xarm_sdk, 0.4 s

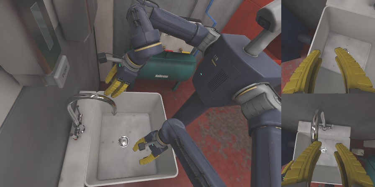R 633 42 1200, 46 -2 -89, -8 -100 -2, 42. L 506 274 962, 44 15 -88, 31 -95 0, 42. Camera 645 366 1623, -26 -55 -80, -97 19 18
right.set_servo_cartesian([632.5, 41.9, 1199.9, -178.4, -27.2, -5.6])
right.set_gripper_position(320)
left.set_servo_cartesian([506.1, 273.7, 962.0, -179.9, -27.8, 18.1])
left.set_gripper_position(325)

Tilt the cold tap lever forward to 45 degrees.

right.set_servo_cartesian([669.6, -17.8, 1131.8, -174.9, -29.0, -5.6])
right.set_gripper_position(295)
left.set_servo_cartesian([506.4, 273.3, 962.0, -179.8, -27.8, 18.1])
left.set_gripper_position(313)
